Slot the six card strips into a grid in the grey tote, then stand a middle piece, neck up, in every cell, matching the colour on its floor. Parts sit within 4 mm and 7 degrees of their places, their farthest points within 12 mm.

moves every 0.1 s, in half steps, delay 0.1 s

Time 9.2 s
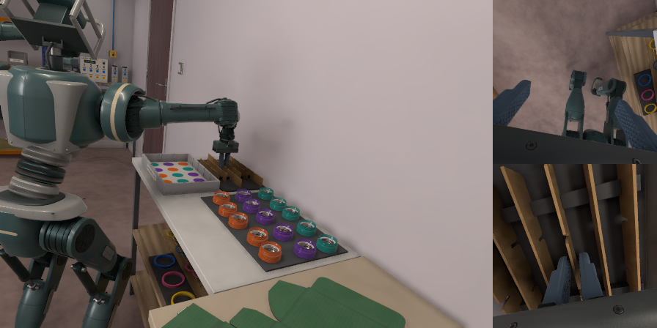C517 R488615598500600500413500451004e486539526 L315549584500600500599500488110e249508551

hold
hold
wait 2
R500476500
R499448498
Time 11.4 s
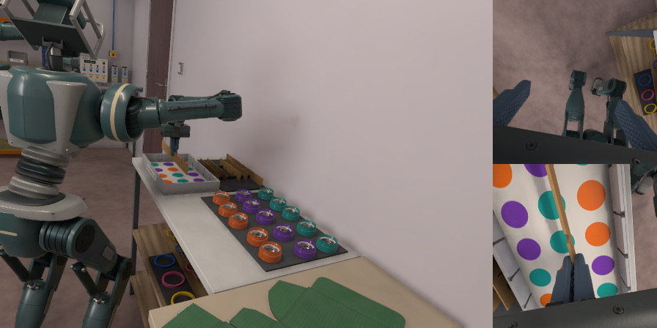C517 R434599567501600500413500451002e489532517 L315549584500600500599500488110e249508551

R496516498
hold
R500500500
hold
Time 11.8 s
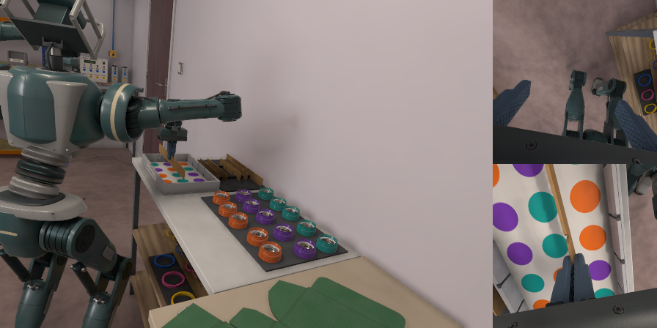C517 R433602567500600500413500451002e488533517 L315549584500600500599500488110e249508551

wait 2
R501512502
R503526503
R503530503
R501524502
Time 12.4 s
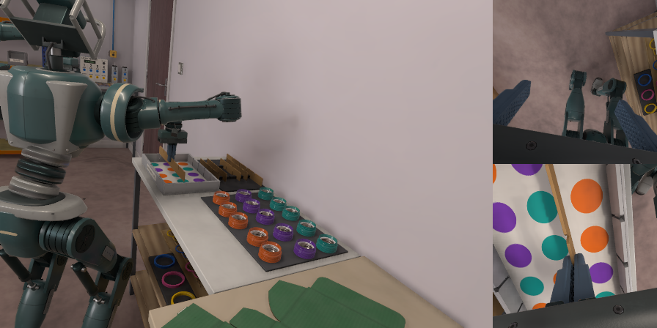C517 R434606567500600499413500451002e488534518 L315549584500600500599500488110e249508551

R500522500
R500524500
R502530499e501518504
R502532499
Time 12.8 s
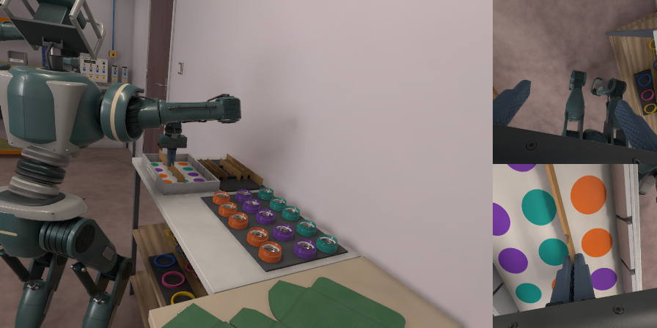C517 R434611567500600500413500451002e488536519 L315549584500600500599500488110e249508551

R502532499
R500526500
R500516500
hold
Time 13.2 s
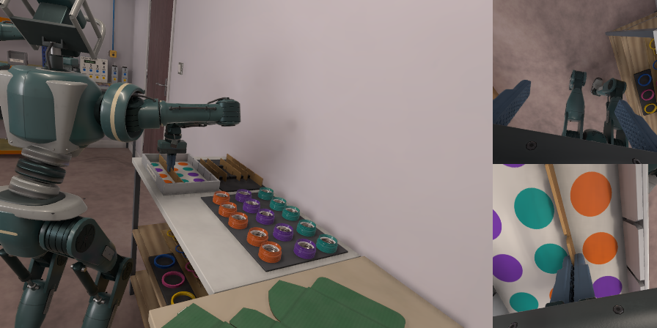C517 R434615567500600500413500452002e488538520 L315549584500600500599500488110e249508551

hold
R500510500500500500523
hold
hold
hold
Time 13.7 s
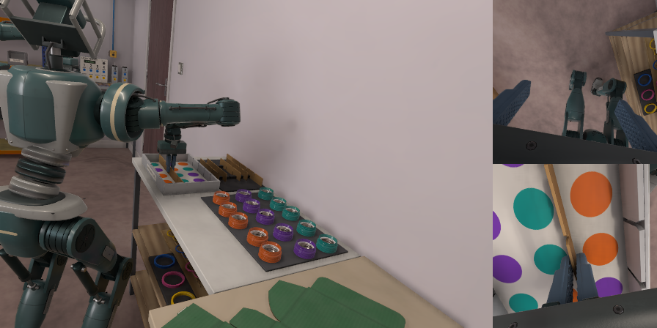C517 R434617567501600500413500451016e488538521 L315549584500600500599500488110e249508551

hold
hold
R500496500
R500484500
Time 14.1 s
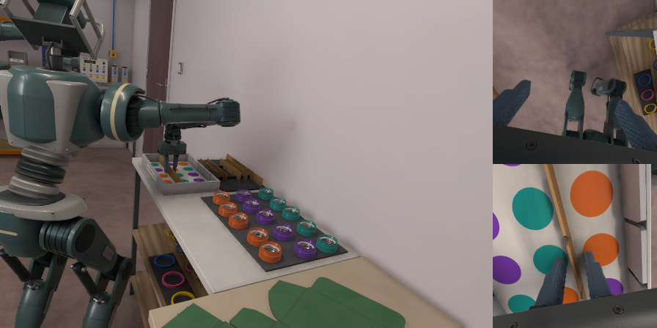C517 R434616567500600500413500452025e488538521 L315549584500600500599500488110e249508551

R500468500
R500454500
R507446502
R532444517
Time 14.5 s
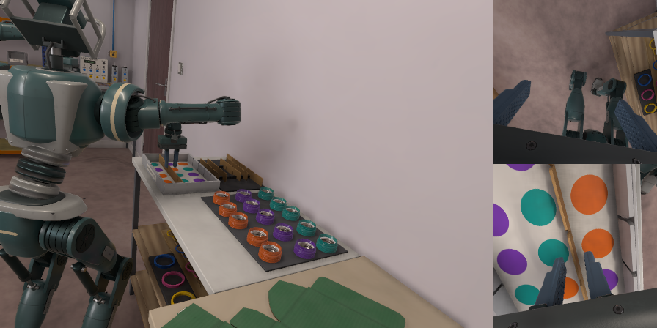C517 R434607567500600500413500451025e489536518 L315549584500600500599500488110e249508551

R562448534
R583462543
R592478548
R595490551500500500500
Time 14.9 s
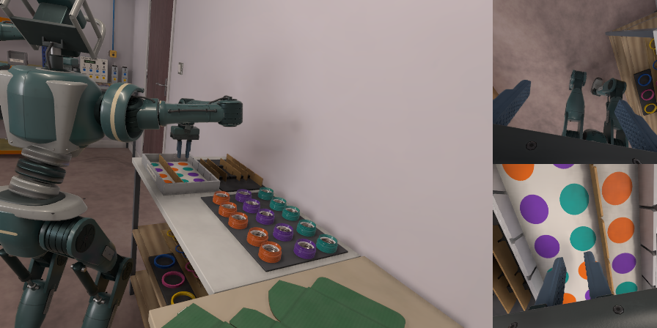C517 R450599576500600500413500451025e490537513 L315549584500600500599500488110e249508551

R595496551e498494501
R595498551
R595496551
R595496551
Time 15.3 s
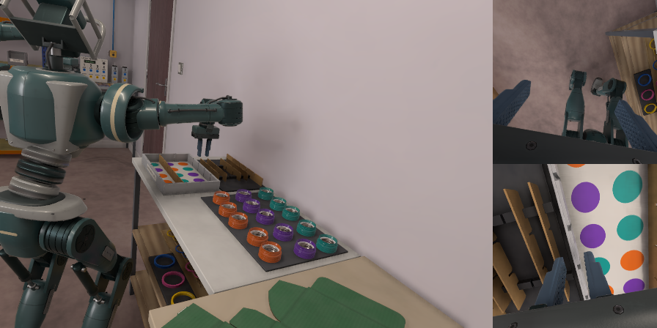C517 R470598587500600500413500451025e490536514 L315549584500600500599500488110e249508551

R596496550
R595496551
R593496550
R586498548
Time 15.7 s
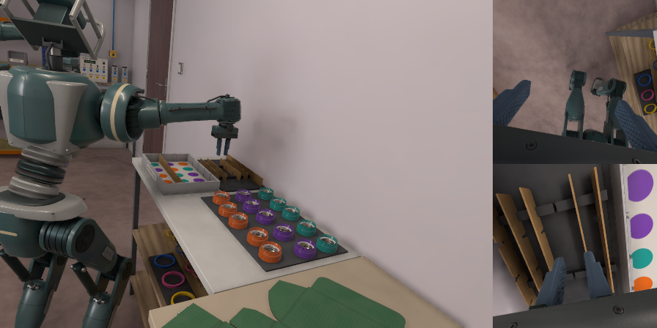C517 R489597597500600500413500452025e487535522 L315549584500600500599500488110e249508551

R581502545
R563510536
R544516525
R527522514
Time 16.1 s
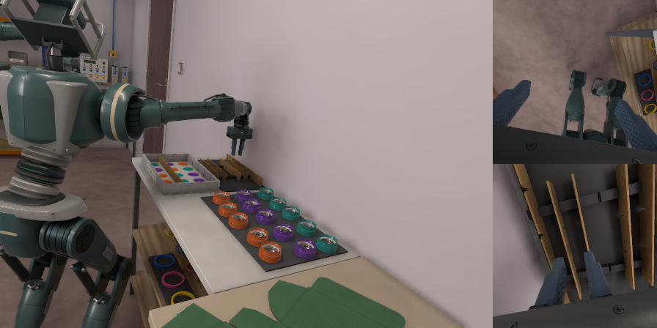C517 R503598605500600500413500451025e483537532 L315549584500600500599500488110e249508551

R515524508
R505518503
hold
R500500500
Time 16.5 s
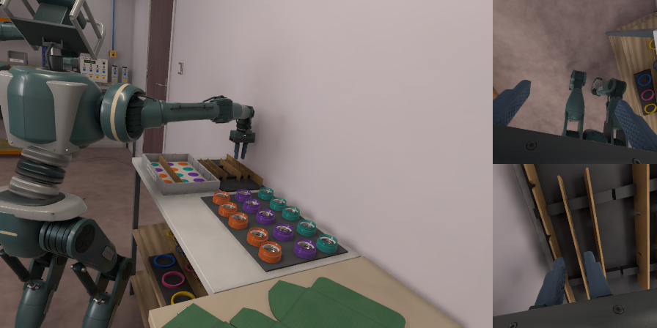C517 R505602606500600500413500451025e482539534 L315549584500600500599500488110e249508551

hold
R501500502499500498495
R505504506504500492500
R512510511508500485500
R520516517512500477500
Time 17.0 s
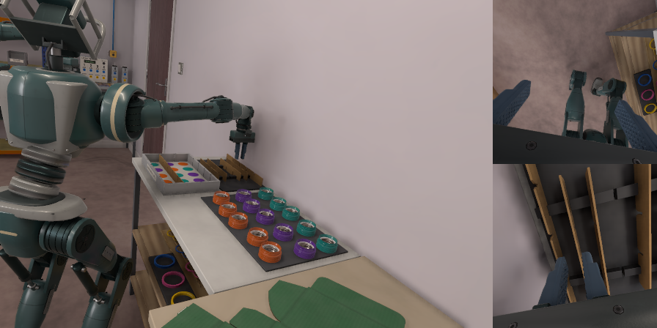C517 R506603607504600502413504451020e482539533 L315549584500600500599500488110e249508551

R523520522515500472500e506494485
R521522522517500473500e505492488
R516522516513500479500e505500493
R510526510507500486500
